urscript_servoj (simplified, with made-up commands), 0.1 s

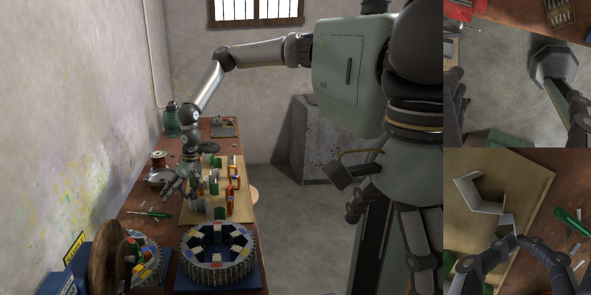R joints 86 45 -123 95 -49 -9 121, 526 -282 68, 12 3 -99, 95 30 12, 0, tips 0 -9 144, 23 99 132, 0 5 146, -23 99 132. L joints 17 137 -21 135 -57 31 -141, 303 450 400, 0 0 -100, 0 -100 0, 126, tips 0 76 145, 23 -74 147, 0 -74 147, -23 -74 147. Torso joints 819. Base. Camera 529 684 649, -13 -92 -38, -99 16 -4
right: servoj([1.5045, 0.7844, -2.1380, 1.6520, -0.8596, -0.1637, 2.1042])
right: rq_move(255)
right: set_thumb([0.000, -0.009, 0.144])
right: set_index([0.023, 0.099, 0.132])
right: set_middle([0.000, 0.005, 0.146])
right: set_ring([-0.023, 0.099, 0.132])
left: servoj([0.3013, 2.3826, -0.3732, 2.3644, -0.9932, 0.5382, -2.4667])
left: rq_move(0)
left: set_thumb([0.000, 0.076, 0.145])
left: set_index([0.023, -0.074, 0.147])
left: set_middle([0.000, -0.074, 0.147])
left: set_ring([-0.023, -0.074, 0.147])
set_torso([0.819])
set_base([0.000, 0.000, 0.0000])

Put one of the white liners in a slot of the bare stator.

right: servoj([1.5065, 0.7857, -2.1372, 1.6553, -0.8620, -0.1641, 2.1056])
right: set_thumb([0.000, 0.001, 0.139])
right: set_index([0.023, 0.093, 0.137])
right: set_middle([0.000, -0.011, 0.137])
right: set_ring([-0.023, 0.093, 0.137])
